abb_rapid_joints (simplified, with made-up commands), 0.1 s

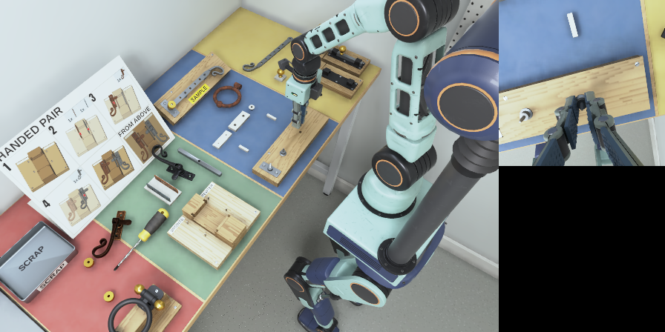R joints 8 10 -3 131 1 40 -19, 366 -67 75, -1 0 -100, 12 -99 0, 13. Torso joints 363. Base. Camera -68 633 1045, 37 -41 -83, -74 -67 -1
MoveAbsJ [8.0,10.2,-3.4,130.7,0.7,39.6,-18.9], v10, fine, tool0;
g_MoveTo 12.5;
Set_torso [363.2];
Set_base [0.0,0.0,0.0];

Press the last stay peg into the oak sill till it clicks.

MoveAbsJ [8.1,10.3,-3.4,131.0,0.7,39.2,-18.9], v20, fine, tool0;
g_MoveTo 0.0;
Set_base [0.0,0.1,0.0];
